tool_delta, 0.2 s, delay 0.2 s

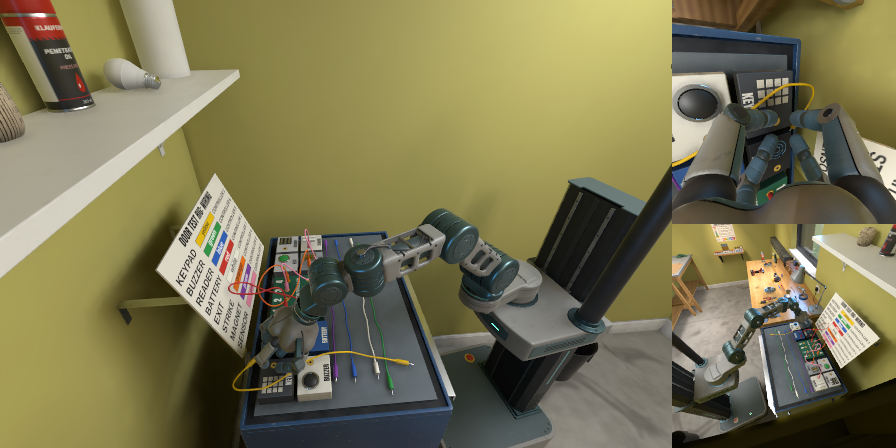R -152 641 414, -50 87 -4, -67 -35 66, 30, tips 0 -25 158, 24 0 157, 0 24 157, -24 0 157. Base. Camera 1676, -1 55 83, 100 1 0

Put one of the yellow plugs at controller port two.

R500500492500500500490t500505500i496500500m500495500r504500500
